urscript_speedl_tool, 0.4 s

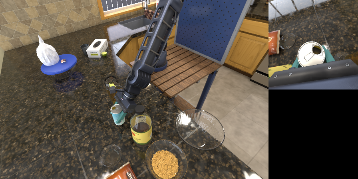R -135 536 372, -56 76 -33, -51 0 86, 54. Camera 1543, -6 70 72, 100 8 0

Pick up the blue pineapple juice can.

speedl(in_tool([-0.001, -0.003, -0.115, -0.01, 0.00, 0.02]), a=5)
rq_move(154)
